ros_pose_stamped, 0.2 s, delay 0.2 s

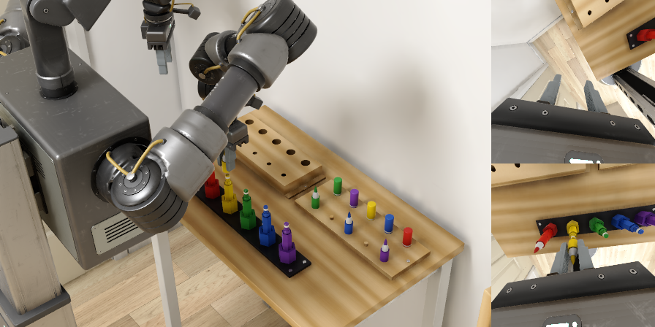R 395 9 150, 0 -1 -100, 13 -99 1, 18. L 450 337 231, 1 0 -100, -68 -73 0, 45. Base. Camera -373 -1194 1316, 44 64 -64, 80 -59 -5
right_pose: {position: {x: 0.3952, y: 0.0089, z: 0.1497}, orientation: {x: 0.998, y: 0.063, z: 0.000, w: 0.003}}
right_gripper: {position: 0.0181}
left_pose: {position: {x: 0.4499, y: 0.3369, z: 0.2308}, orientation: {x: 0.931, y: -0.366, z: 0.004, w: 0.001}}
left_gripper: {position: 0.0448}
base: {forward: 0.0000, left: 0.0000, turn_left: 0.000}

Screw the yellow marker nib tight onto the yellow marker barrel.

right_pose: {position: {x: 0.3951, y: 0.0091, z: 0.1442}, orientation: {x: 0.998, y: 0.070, z: 0.000, w: -0.001}}
right_gripper: {position: 0.0121}
left_pose: {position: {x: 0.4505, y: 0.3360, z: 0.2308}, orientation: {x: 0.931, y: -0.366, z: 0.003, w: 0.001}}
base: {forward: -0.0001, left: 0.0000, turn_left: 0.000}
